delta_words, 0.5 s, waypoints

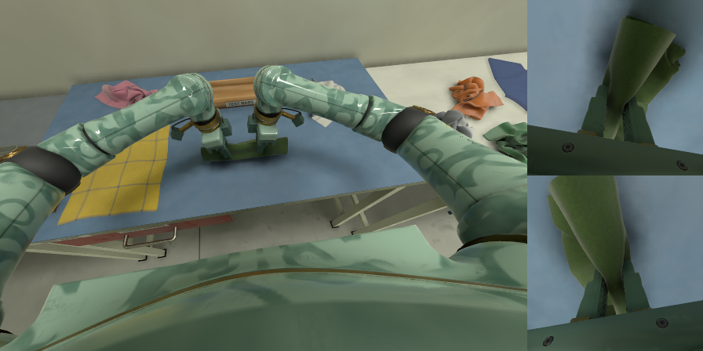R -14 450 347, -17 98 -2, 16 1 -99, 18. L -117 452 331, 17 99 3, -15 0 99, 18. Base. Camera 1366, 0 88 47, 100 0 0

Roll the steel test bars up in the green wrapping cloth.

R right 4 down 8 near 25 tipaway 0 close 7 L right 4 down 8 near 25 tipaway 0 close 7 B500500500
